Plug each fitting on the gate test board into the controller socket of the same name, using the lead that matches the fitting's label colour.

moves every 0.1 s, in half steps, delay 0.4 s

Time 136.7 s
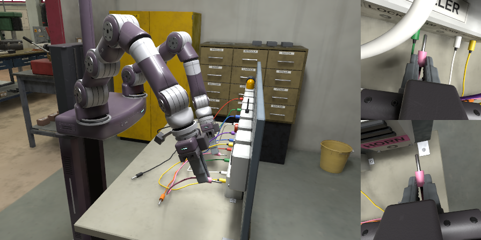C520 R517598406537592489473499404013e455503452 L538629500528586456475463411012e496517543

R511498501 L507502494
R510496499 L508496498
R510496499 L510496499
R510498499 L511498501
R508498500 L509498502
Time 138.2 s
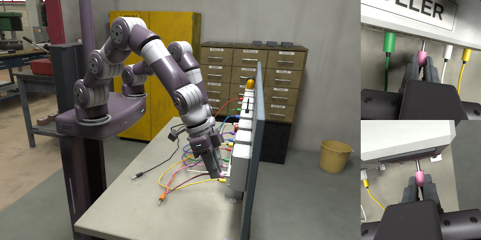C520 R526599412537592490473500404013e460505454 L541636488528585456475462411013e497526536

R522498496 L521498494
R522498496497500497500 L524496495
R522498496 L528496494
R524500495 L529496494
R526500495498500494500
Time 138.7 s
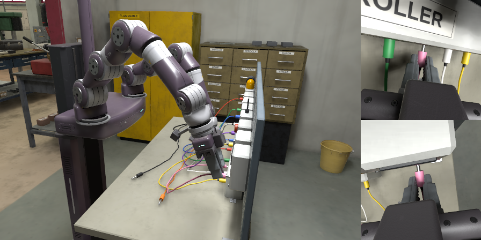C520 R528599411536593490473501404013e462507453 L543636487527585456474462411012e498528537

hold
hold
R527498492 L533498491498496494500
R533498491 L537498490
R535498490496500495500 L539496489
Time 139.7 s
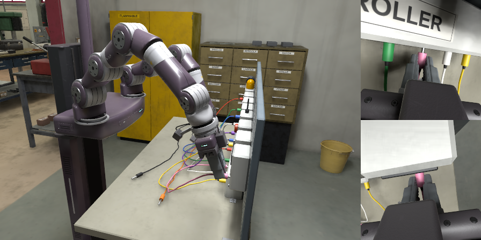C520 R529599411535593491473501404013e464509452 L544636487527586456474462411013e499529537

R537500490 L545492490
R537500492 L547492489
hold
hold
L539492491496496493500
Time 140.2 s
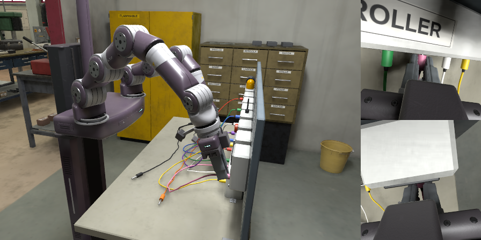C520 R531599410535593491473501404013e465511452 L545637486526586456474462411012e500531537

hold
hold
hold
R512498499496500495500 L514494498501498496500
R495500504497500497500 L495496504501498498500
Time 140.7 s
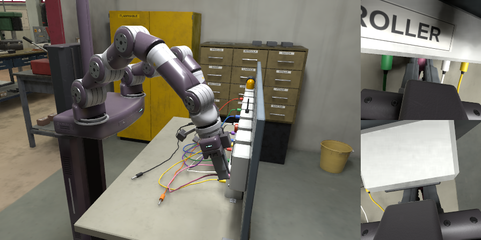C520 R532599410535593491473501404013e466511452 L546637486527585455474461411012e501531537

R489500505 L489496505
L490496507500500500500
R499498504 L497496505500500500500
R505498503499500498514 L505496503499498498514
L503496503
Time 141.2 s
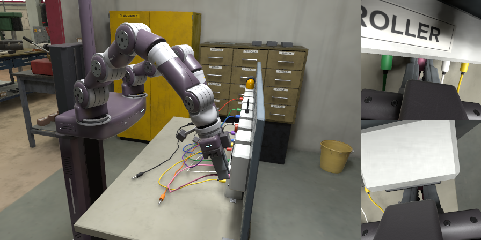C520 R532599410535593490473500404013e464509453 L547637486527585456475462411012e500529537

R499498502 L499498504500500500500
L497498503
hold
hold
hold
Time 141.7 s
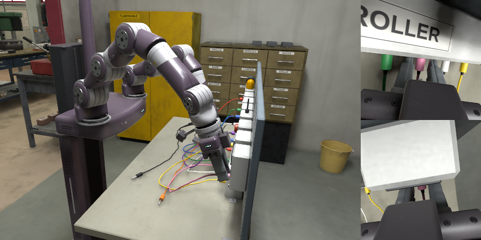C520 R532599410536593489473500404027e464509453 L547636486528585456475462411026e499529537

hold
hold
R495492505 L494494508
R488484508500502500500 L489486511
R474476511500514500500 L478474517499492498500
R461472517500530500500 L466466526499484496500
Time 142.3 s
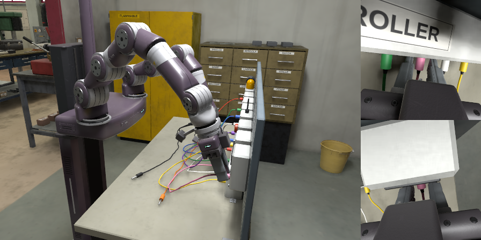C520 R531599410537592489473500404027e463508453 L547636486528585456475462411026e499529537

R448476523500536500500 L456460537498482494500
R439484525500538500500 L448456546501480496500
R434490525500538500500 L443454549501478496500
R434492525500538500500 L442456552501478496500
R433494527501538502500 L443466557503480497500
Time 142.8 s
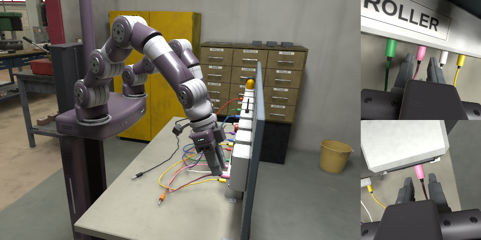C520 R526595412535592485462500407027e459503457 L543631489532584457479462410026e496522538

R433494529501538502500 L442480562506480500500
R436494532501538502500 L439490563507480502500
R437496534499538502500 L440498567507482504500
R437500534498538501500 L449504570509482504500
R441504533500538500500 L461508575509482504500
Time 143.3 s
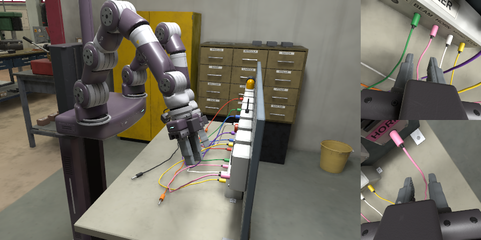C520 R509592419529592474432500427027e450493465 L528619503544583465495464407026e484506541

R445514532500538500500e491494511 L477510583508480506500e498496523
R451526532498538501500e503496512 L493512587508480506500e507502533
R457538531498538501500e507502504 L500516589510482506500e515504533
R461546530500538500500 L501516591510482507500
R462550527500538500500 L502514591508480508500
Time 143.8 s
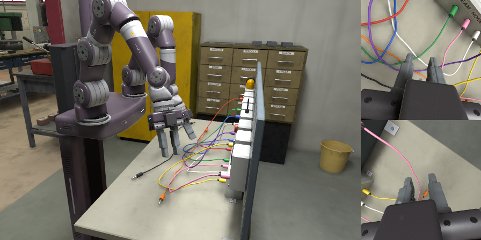C520 R492592427518592466410501456027e442488474 L514619522547586480513471405026e477501544

R462550527500538500500 L502516591508480506500
R462550529499538498500 L500516589507480504500
R460550528499538498500 L500514589509480504500
R460550528501538498500 L501514591509480504500
R459550526502538499500 L501516591509480504500
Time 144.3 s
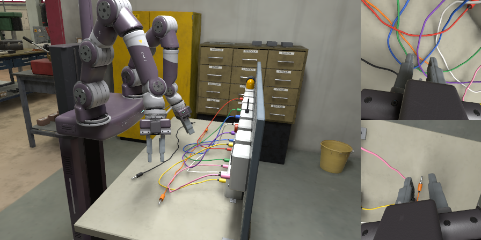C520 R481602435505592462401500486027e446490475 L513622543544590493529479407026e482501553

R461548525500538500500 L502516591509480504500
R461548525500538500500 L502516591509480504500
R461548525499536498500 L501514587509478504500
R463544523499536498500 L502512581508478506500
R473532516502536499500 L502510560508480506500
